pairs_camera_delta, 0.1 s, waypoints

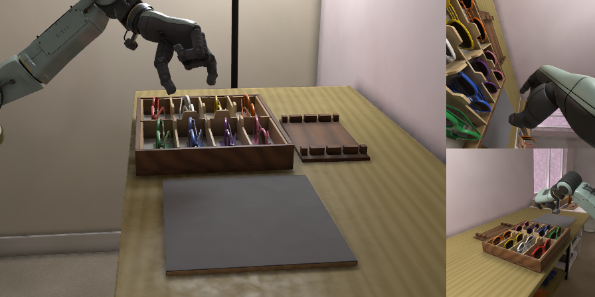R -65 -133 1225, 21 89 -41, 98 -22 2, 39, tips 19 16 149, 20 97 150, 8 52 89, -13 49 80. Base. Camera 467, 0 -94 -35

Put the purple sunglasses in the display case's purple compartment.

position x=-4 y=-3 z=-1 rotation rx=-0.1 ry=+0.2 rz=+0.3 grip=+8 thumb thumb_x=+0 thumb_y=-6 thumb_z=+0 index index_x=+0 index_y=+5 index_z=+0 middle middle_x=+0 middle_y=+0 middle_z=+0 ring ring_x=+0 ring_y=+0 ring_z=+0 | base forward=+1 left=+0 turn_left=+0.0
